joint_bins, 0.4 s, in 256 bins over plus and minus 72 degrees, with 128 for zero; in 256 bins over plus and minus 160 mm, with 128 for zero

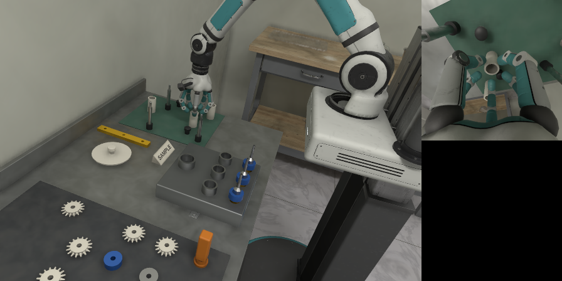R joints 17 40 107 0 33 57, 548 -148 79, 0 0 -100, 28 -96 0, 44, tips 0 -30 147, 28 -9 146, 17 24 146, -18 24 147, -28 -9 146. Torso joints 734. Base. Camera 274 879 638, 15 -82 -54, -95 -27 15

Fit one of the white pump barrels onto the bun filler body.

128 132 127 128 125 129 71 128 128 128 128 128 128 128 128 128 128 128 128 128 128 128 128 128 128 128
